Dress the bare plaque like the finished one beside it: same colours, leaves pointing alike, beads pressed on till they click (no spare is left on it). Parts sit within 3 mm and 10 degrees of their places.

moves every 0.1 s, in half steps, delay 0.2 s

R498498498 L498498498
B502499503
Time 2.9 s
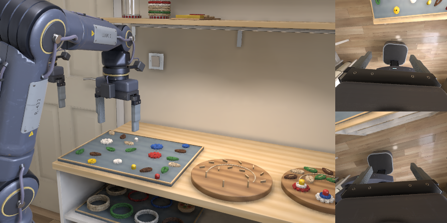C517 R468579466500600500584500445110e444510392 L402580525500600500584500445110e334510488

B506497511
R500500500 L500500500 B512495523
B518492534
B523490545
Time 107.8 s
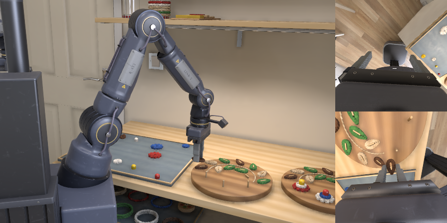C517 R537632528500600500445500416026e490516510 L353580571500600500598500522110e333510496

R616504478500564498500e566552517
R608508479500560498500
R584522481502546498500
R557534488502530498500
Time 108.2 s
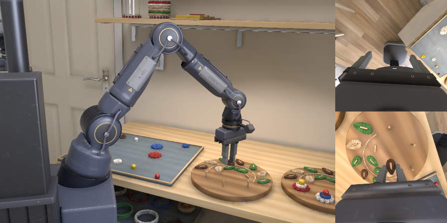C517 R560632524499600499415499448026e501524514 L353580571500600500598500522110e333510496

R527534493500514498500
R508526497
R498512498
hold
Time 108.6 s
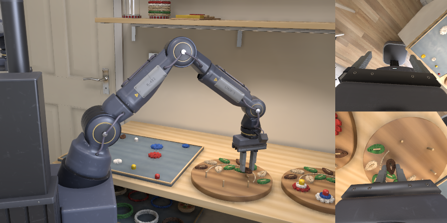C517 R574639521500600500404499471026e511535517 L353580570500600500598500522110e332510496

R498498498
hold
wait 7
R500500500500502500500
R498502500
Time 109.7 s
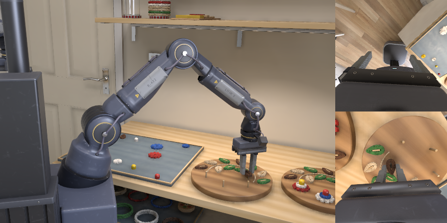C517 R574640521500600500405500470026e511535517 L353580570500600500598500522110e333510496

R498504500
R498506498
R500506498
R500506498
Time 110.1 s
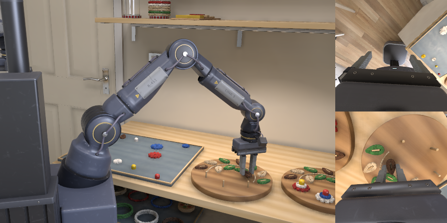C517 R574641522500600500404500471026e511535517 L353580570500600500598500522110e333510496

R500508498
R498508498
R498504498
hold
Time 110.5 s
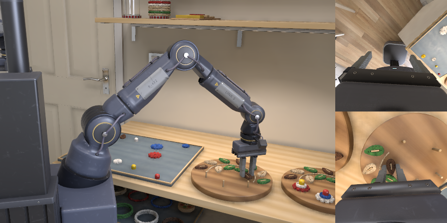C517 R574643522500600500404500471026e512536517 L353580570500600500598500522110e333510496

hold
R500500498500500500510
R500500498500500500503
R498488498
R498470498
R482452513502494500500
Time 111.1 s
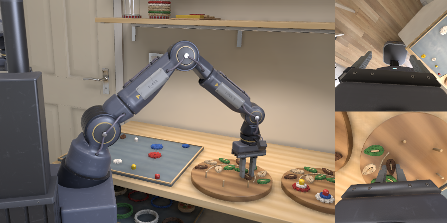C517 R574643522500600500404500471033e512536518 L353580570500600500598500522110e333510496

R456440538502482500500
R431450561500470500534
R415472574500464500500
R409490581500462500500
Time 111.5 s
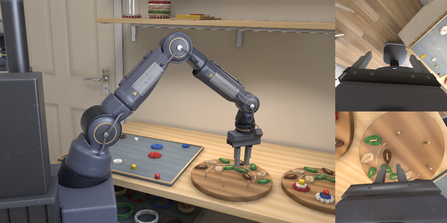C517 R565633529500600500409500460029e503527517 L353580570500600500598500522110e333510496

R407496583500460500500
R407498583500460500500
R407498583500460500500
R405498584500460500500
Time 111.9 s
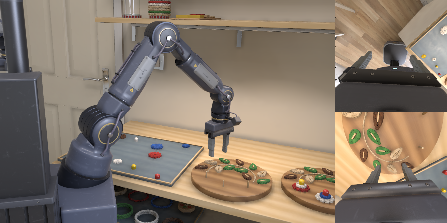C517 R546632547500600500424500435063e494521518 L353580571500600500598500522110e333510496

R407498581500460500500
R407498581500460502500e490498512
R409498581500460502500e495502517
R407500581500460500500
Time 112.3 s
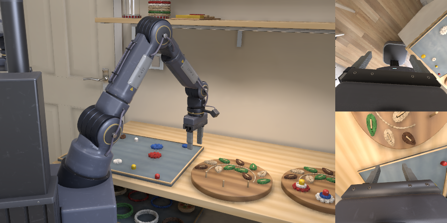C517 R525632566500600500447500415063e490519521 L353580571500600500598500522110e333510496

R405498584500460500500
R409500581500462502500
R412502578502464502500
R423510568502468500500
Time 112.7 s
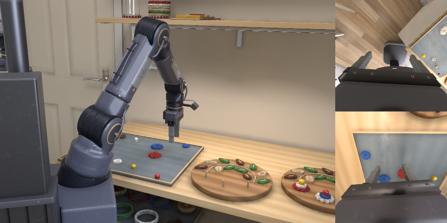C517 R508632581500600499472499404063e488520526 L353580571500600500598500522110e333510496

R442520551500474500500
R463526531500484500500
R484526513
R496518501502498502500
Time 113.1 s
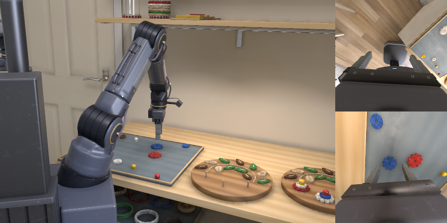C517 R493635595500600499493499400063e487524536 L353580571500600500598500522110e333510496

R499508496
hold
hold
hold
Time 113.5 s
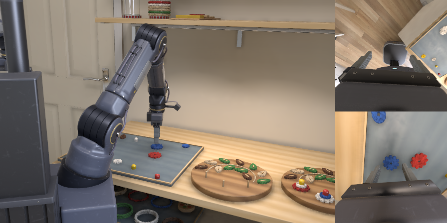C517 R492639596500600500495500400063e487526539 L353580570500600500598500522110e332510496

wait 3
R498518498
R496536499
R498538498
R500528498
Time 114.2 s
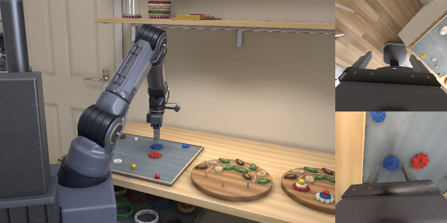C517 R491642596500600500495500400063e487527540 L353580570500600500598500522110e333510496

R500516498e508512509
R500506498500500498486e507508503
Re502504502
hold
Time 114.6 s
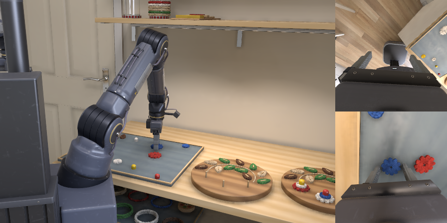C517 R491647596500600500495500400063e488530543 L353580570500600500598500522110e333510496

hold
hold
hold
hold
